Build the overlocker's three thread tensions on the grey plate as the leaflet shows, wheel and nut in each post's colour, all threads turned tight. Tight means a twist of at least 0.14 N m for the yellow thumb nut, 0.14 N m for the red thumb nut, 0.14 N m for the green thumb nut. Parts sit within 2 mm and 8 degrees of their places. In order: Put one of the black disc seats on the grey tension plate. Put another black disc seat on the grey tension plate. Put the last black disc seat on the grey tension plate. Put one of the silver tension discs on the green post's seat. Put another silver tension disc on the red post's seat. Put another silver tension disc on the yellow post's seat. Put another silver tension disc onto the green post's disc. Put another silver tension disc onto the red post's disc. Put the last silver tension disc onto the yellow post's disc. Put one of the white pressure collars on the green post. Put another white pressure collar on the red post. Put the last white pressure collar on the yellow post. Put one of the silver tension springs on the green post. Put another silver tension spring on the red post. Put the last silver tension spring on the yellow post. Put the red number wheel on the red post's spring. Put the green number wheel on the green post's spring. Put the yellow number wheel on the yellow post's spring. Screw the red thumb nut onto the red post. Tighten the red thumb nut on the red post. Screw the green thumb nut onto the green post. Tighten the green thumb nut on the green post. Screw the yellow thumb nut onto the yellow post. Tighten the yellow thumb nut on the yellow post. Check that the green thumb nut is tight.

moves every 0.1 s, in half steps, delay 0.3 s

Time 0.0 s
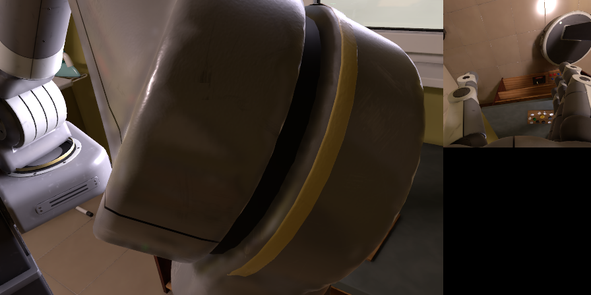C532 R502586272500600500433500574153t500408676i530590678m500590678r470590678e459486356

hold
Ri500503499r500503499
Ri500513494r500513494
Ri500520490r500520490
Ri500528483r500528483
Ri500522485r500522485
Ri500512491r500512491
Ri500506494r500506494
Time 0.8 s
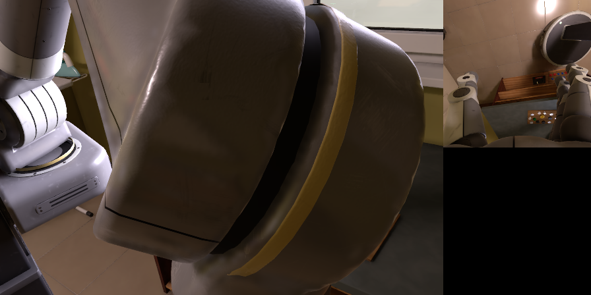C532 R502586272500600500433500574153t500408676i530605671m500590678r470605671e459486356

hold
Rt500501500m500499500
R503500510500496500500t500509500m500491500
R509500528500492500500t500512500m500488500
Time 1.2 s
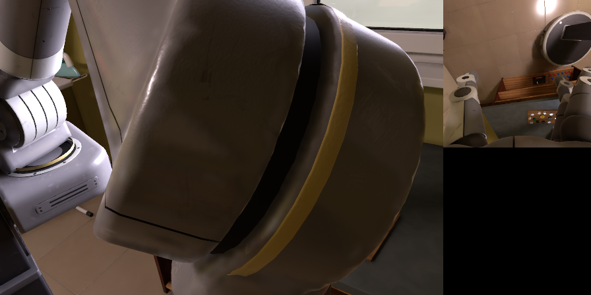C532 R502586272500600500433500574153t500407676i530621660m500590678r470621660e459486356

R517498555500484500500t500511500m500489500
R525498579500474500500t500509499m500490499
R530498600500462500500t500508499m500490499
R534498612500452500500t500507499m500489499
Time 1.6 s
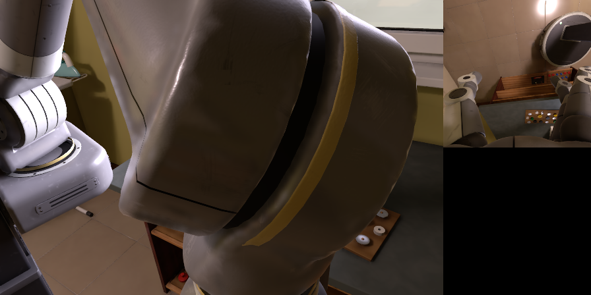C532 R504586276500600500429500571140t500417677i530619662m500580679r470619662e459485357

R537498615500444500500t500506500m500488500
R538498617501438502500t500507500m500487500
R538500617501432502500t500508500m500487500e471478532
R536500618501426502500t500509500m500488500
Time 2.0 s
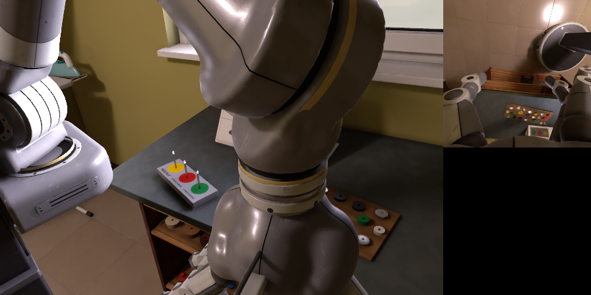C532 R511586299501600500411501545118t500426676i530619662m500567678r470619662e455478368

R535498616500422500500t500509500m500495500
R536498618500418500500t500509500m500495500
R538498617501416502500t500509500
R537498615501414502500t500510500
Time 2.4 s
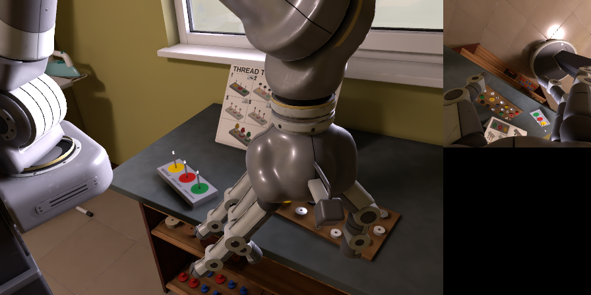C532 R519586324500600500400500492095t500434676i530619662m500552678r470619662e449473376

R537500615503414500500t500499500
R538500617502412499500t500505500i500504497m500487499r500504497
R538498617502414499500t500503500i500506495m500500501r500506495
R535498616502414499500
